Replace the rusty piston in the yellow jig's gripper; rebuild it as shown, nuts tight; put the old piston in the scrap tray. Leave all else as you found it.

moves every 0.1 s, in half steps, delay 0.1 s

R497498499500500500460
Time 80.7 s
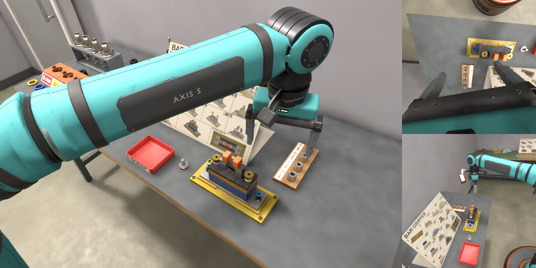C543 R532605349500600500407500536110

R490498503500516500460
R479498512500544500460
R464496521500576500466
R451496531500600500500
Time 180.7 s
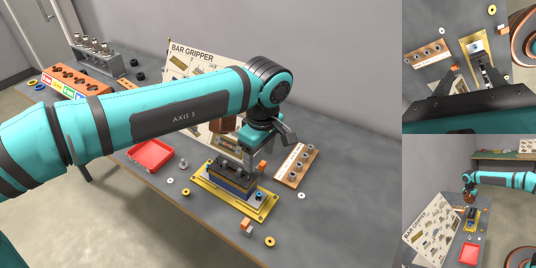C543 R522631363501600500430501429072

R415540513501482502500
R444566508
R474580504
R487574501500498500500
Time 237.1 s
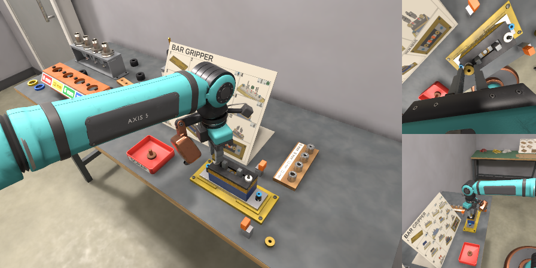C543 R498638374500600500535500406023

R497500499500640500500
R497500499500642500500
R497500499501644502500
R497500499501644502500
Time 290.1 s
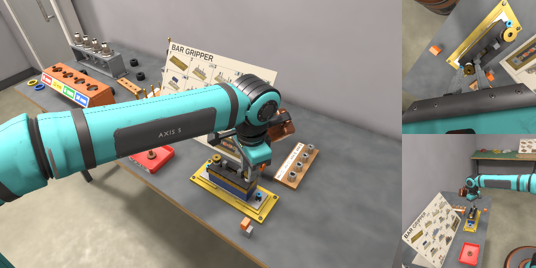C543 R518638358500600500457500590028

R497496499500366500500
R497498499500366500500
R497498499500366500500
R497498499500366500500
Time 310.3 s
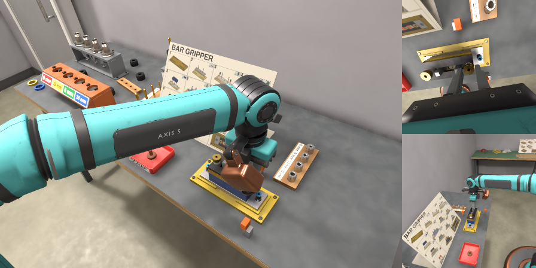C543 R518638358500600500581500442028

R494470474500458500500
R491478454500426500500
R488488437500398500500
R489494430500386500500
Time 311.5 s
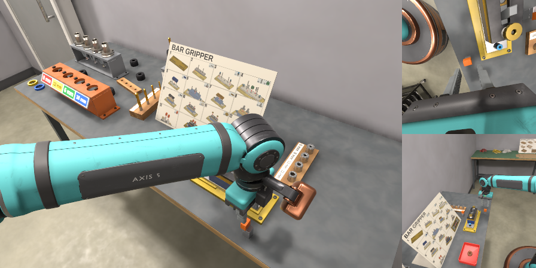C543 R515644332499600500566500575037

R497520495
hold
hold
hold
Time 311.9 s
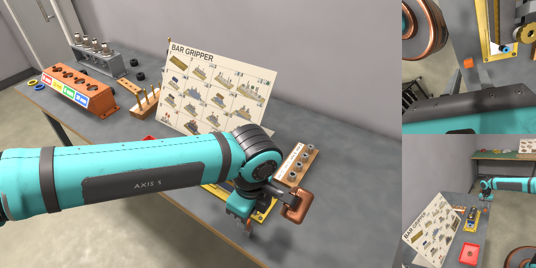C543 R515648331500600500562500578037

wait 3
R497512499
R498528501
R498550501
R498560501
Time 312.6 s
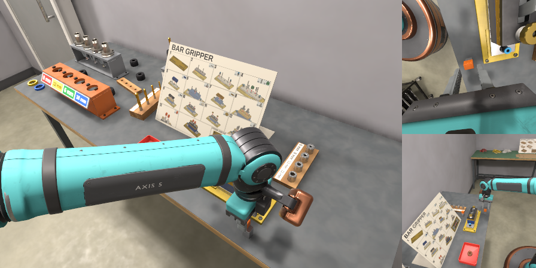C543 R515651332500600500562500578037

R499554498
R497540499
R497522499
R497508499
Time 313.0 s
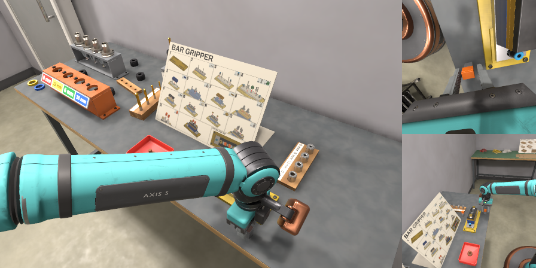C543 R515660332500600500562500578037

hold
hold
R497498499500500500463
hold
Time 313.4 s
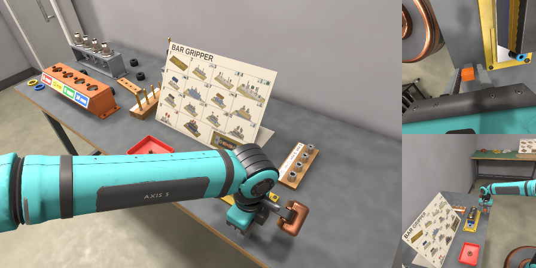C543 R515661332500600500562500578033

hold
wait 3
R499482498
R497464499
R498430504
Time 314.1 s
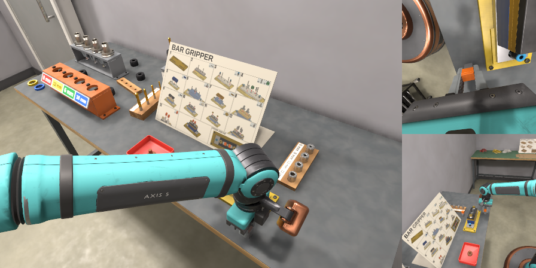C543 R515660332500600500562500578023

R496402509
R497382523
R494376536
R493384558
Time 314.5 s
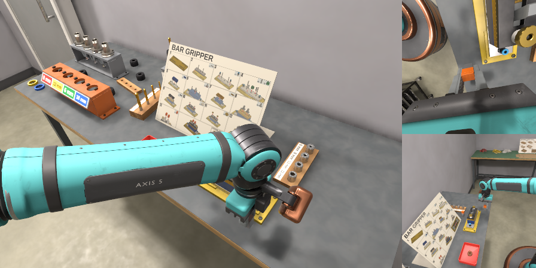C543 R515646333500600500562500578023

R490396578
R489418595
R490438604
R488462598
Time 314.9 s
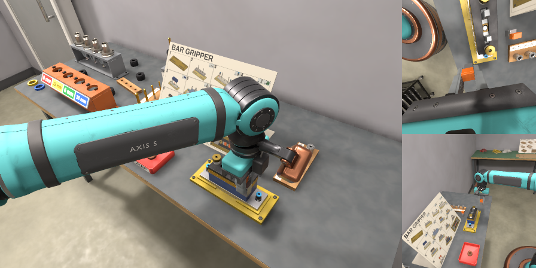C543 R514629345500600499562500578023

R490478585
R490488562
R494494541
R496496521
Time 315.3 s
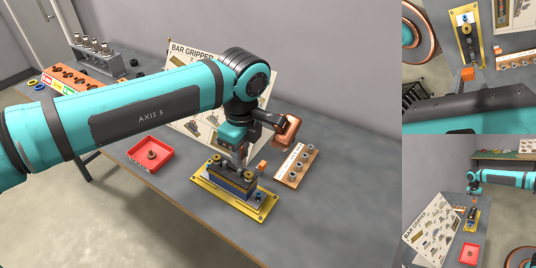C543 R512624360500600499562500578023

R496496509
hold
hold
hold
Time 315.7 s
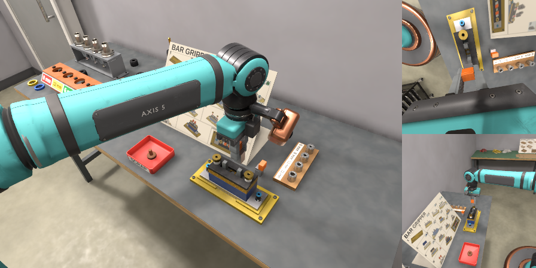C543 R512624363500600500562500578023

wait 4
R499512498
R499528498
R499542498
R499546498502500499500
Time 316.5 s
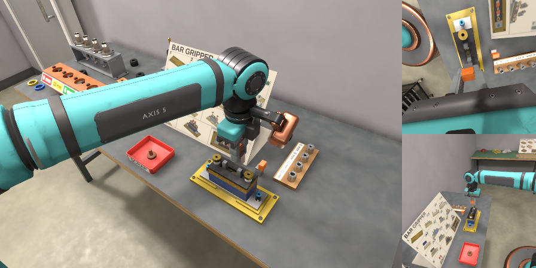C543 R512627363500600500562500578023

R499540498
R499532498
R499526498
R497526499
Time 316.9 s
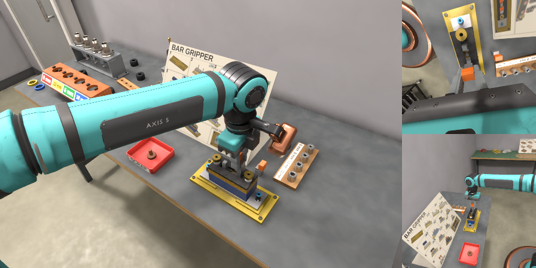C543 R513634363500600500562500578023

R497526499
R497522499
hold
hold
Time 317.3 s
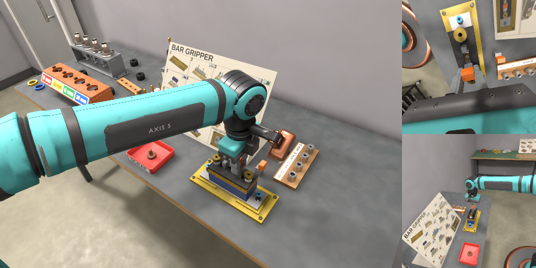C543 R513638363500600500562500578023

R499502498
hold
hold
R497502499500500500514
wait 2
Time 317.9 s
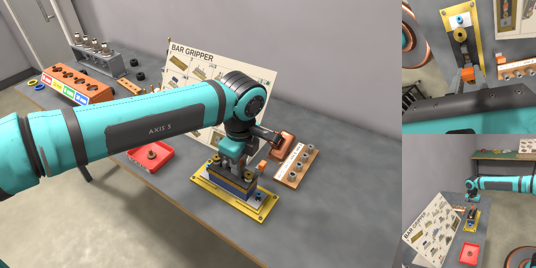C543 R513638363500600500562500578033

hold
hold
hold
R499482498
R499468498
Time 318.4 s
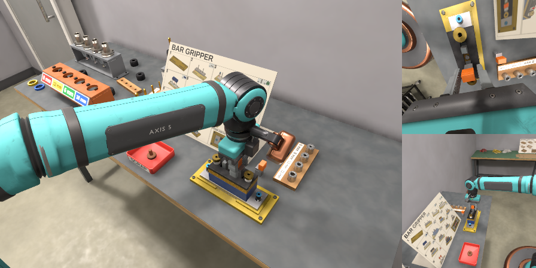C543 R513639363500600500562500578037

R499448498
R497436499
R503428505
R513432513
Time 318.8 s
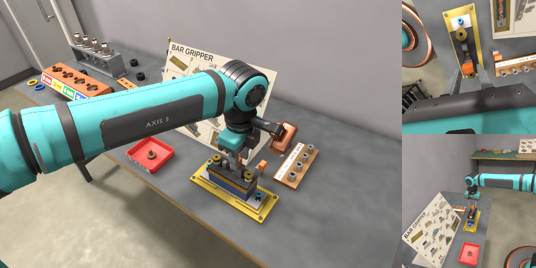C543 R513631363500600500562500578037

R537454534
R558484554
R572522566
R572552566
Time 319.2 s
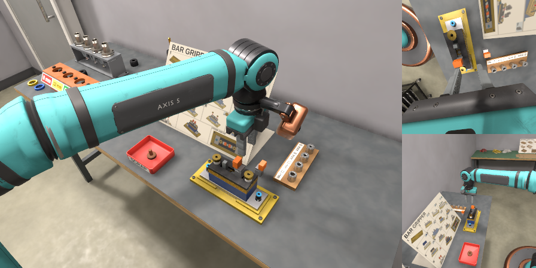C543 R520624369500600500562500578037

R558578551
R541590538
R522588522
R512578512
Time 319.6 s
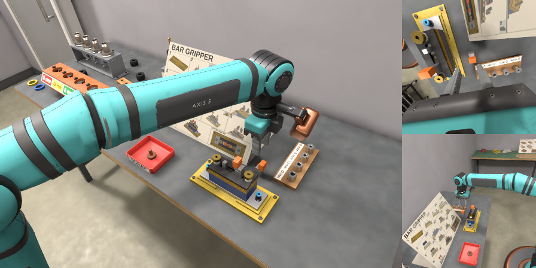C543 R529637378500600500562500578037

R503556505
R500538500
hold
R499506498
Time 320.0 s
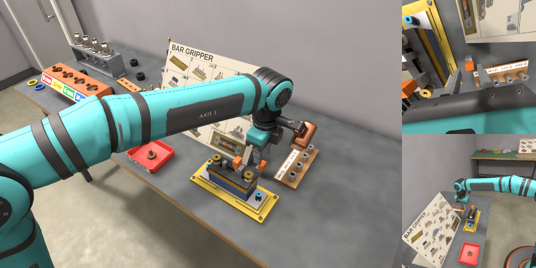C543 R531647379500600500562500578037

hold
hold
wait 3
R497512499
R498530501
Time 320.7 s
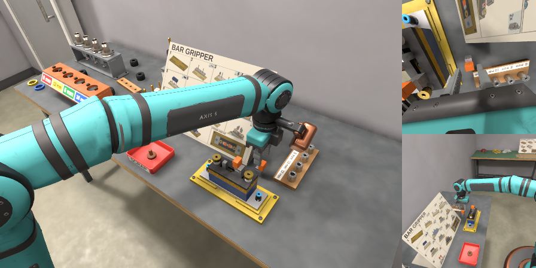C543 R531648379500600500562500578037

R498552501
R498562501
R497554499
R497538499
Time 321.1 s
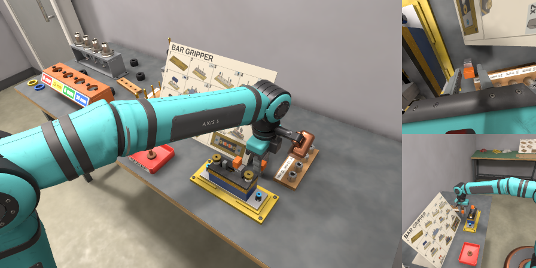C543 R531657379500600500562500578037

R496520498
hold
hold
hold
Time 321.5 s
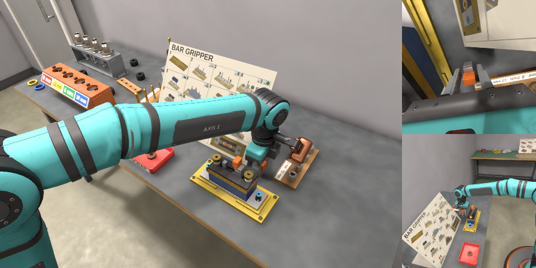C543 R531661379500600500562500578037

R499496498500500500463
hold
hold
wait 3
R497482499
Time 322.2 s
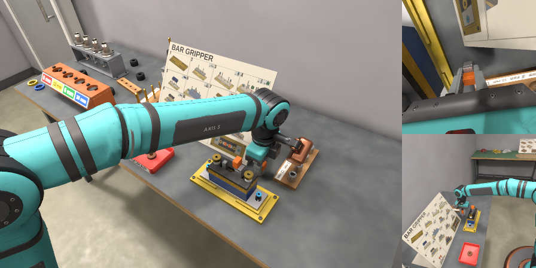C543 R531661379500600500562500578023

R497462499
R495426499
R492398498
R484376493
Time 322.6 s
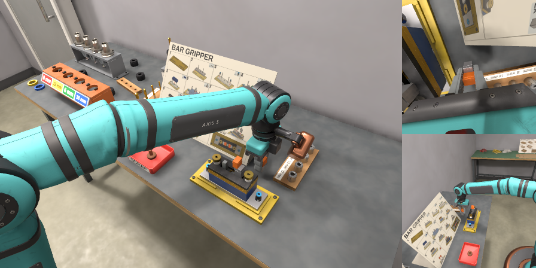C543 R531654379500600500562500578023

R476370491
R461370486
R447378481
R423396472
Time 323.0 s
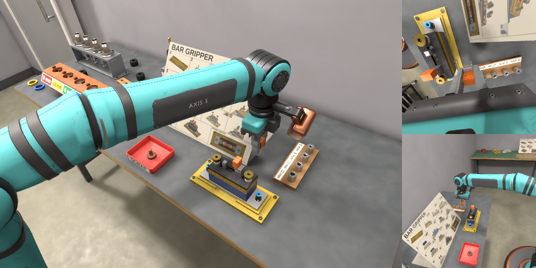C543 R526632377500600500562500578023

R405420466
R399460463
R407496465
R434532474
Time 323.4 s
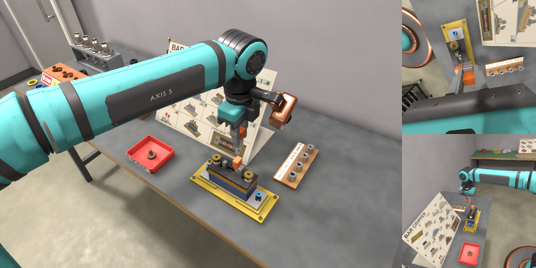C543 R512621372500600501562499578023

R459552485
R479552492
R491538496
R493520497
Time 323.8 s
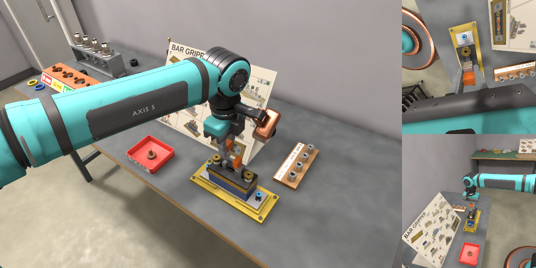C543 R505629369500600500562500578023

hold
hold
hold
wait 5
R500506500
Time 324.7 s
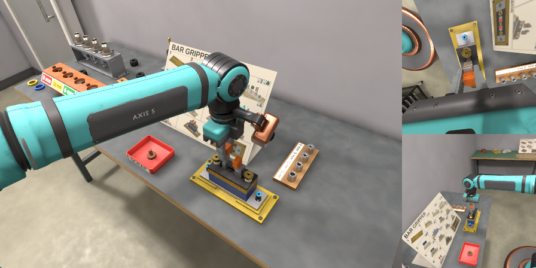C543 R504631369500600500562500578023

R500512500
R498520501
R497520499
R496522500
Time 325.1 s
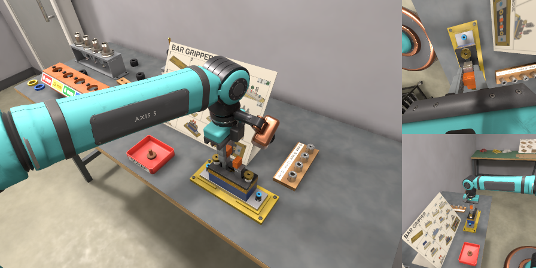C543 R505633369500600500562500578023

R496524500
R496524500
R495520499
R496512498
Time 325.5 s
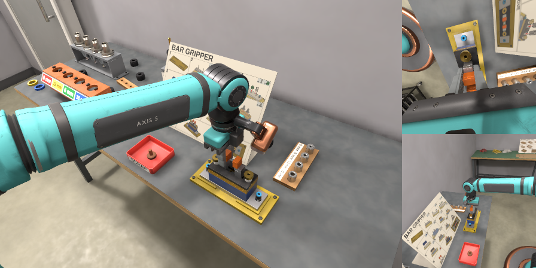C543 R504638370500600500562500578023

hold
R497502499
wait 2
R497502499500500500514
hold
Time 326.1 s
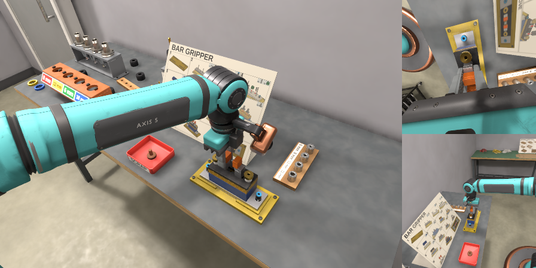C543 R504638370500600500562500578023

hold
hold
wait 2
R497484499
R497470499
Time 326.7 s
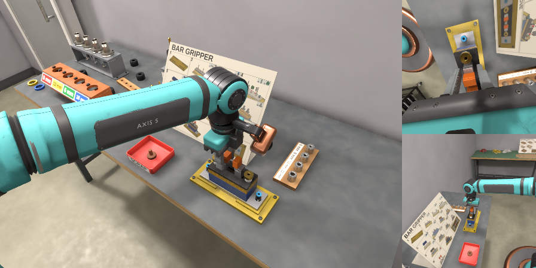C543 R504639370500600500562500578037

R497450499
R498436497
R497428490
R495424484500500500523
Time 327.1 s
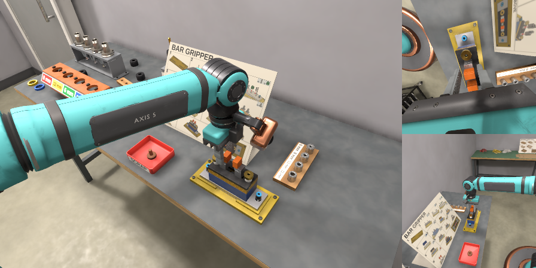C543 R504633370500600500562500578037

R493418476
R491410473
R490414471
R492426475
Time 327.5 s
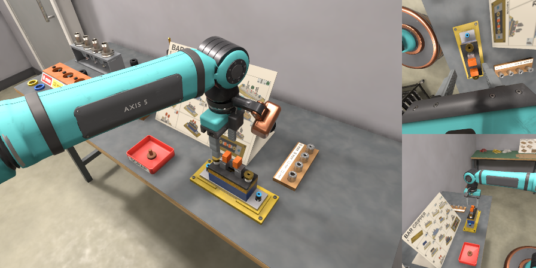C543 R504619366500600500562500578060

R493446481
R495464487
hold
R498490497
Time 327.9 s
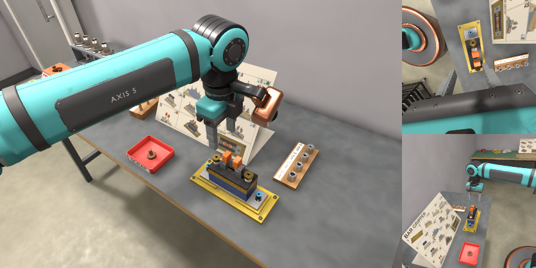C543 R503609363500600500562500578060

hold
hold
hold
hold
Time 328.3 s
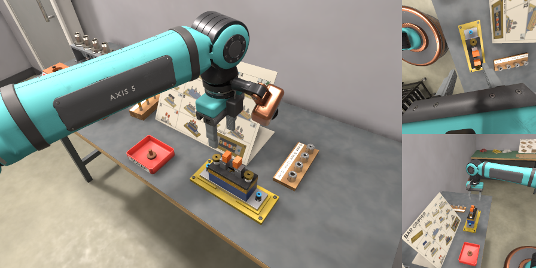C543 R503608363500600500562500578060

hold
hold
hold
hold
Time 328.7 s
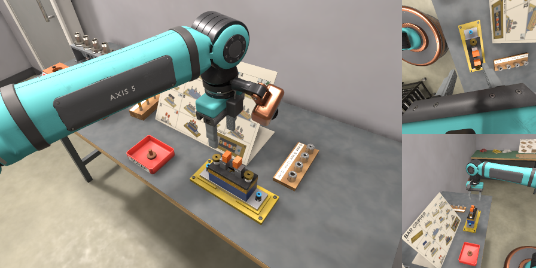C543 R503608363500600500562500578060

hold
hold
hold
hold
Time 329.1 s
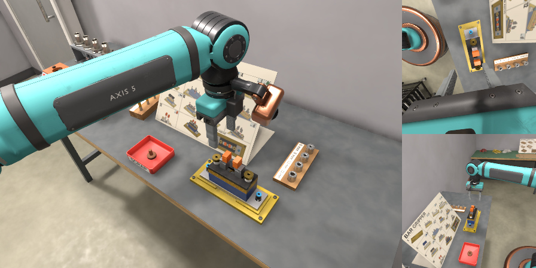C543 R503608363500600500562500578060

done
